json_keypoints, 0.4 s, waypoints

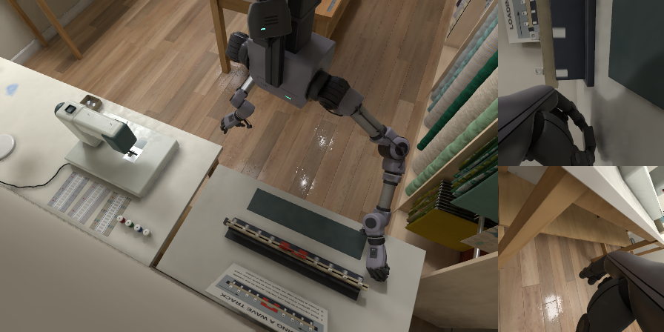R 105 -269 798, -30 -14 -94, 75 -65 -14, 96, tips 15 -12 123, 26 105 124, 5 106 125, -16 106 122, -40 102 103. L 380 741 905, 15 80 -58, -98 6 -16, 12, tips 14 -28 124, 22 -65 125, 5 -43 73, -11 -40 65, -27 -38 58. Base. Camera 809 467 2207, -35 -32 -88, -60 80 -5
{"right": {"points": [140.7, -251.7, 910.9, 61.8, -231.4, 805.5, 148.6, -306.7, 789.7], "thumb": [15.0, -12.1, 123.1], "index": [25.9, 105.5, 124.4], "middle": [5.0, 106.3, 125.3], "ring": [-16.1, 106.2, 121.7], "little": [-39.7, 102.0, 103.2]}, "left": {"points": [362.7, 644.9, 973.6, 364.7, 742.4, 901.9, 395.7, 740.5, 907.1], "thumb": [14.4, -27.7, 123.8], "index": [22.1, -65.1, 125.1], "middle": [5.0, -43.4, 72.8], "ring": [-11.4, -40.3, 64.8], "little": [-27.1, -37.8, 58.5]}, "base": [0.0, 0.0, 0.000]}

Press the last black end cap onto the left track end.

{"right": {"points": [140.9, -251.2, 910.9, 61.9, -230.8, 805.5, 148.8, -306.0, 789.7], "thumb": [15.0, -12.0, 123.1], "index": [25.9, 105.4, 124.4], "ring": [-16.1, 106.2, 121.8]}, "left": {"points": [413.1, 655.5, 1036.9, 400.5, 742.9, 955.0, 419.6, 747.2, 959.2], "thumb": [17.1, -47.6, 118.2], "index": [20.2, -46.3, 118.3], "middle": [5.0, -43.4, 68.5], "ring": [-11.4, -40.4, 60.2], "little": [-27.1, -37.8, 54.8]}, "base": [0.0, -0.2, 0.000]}
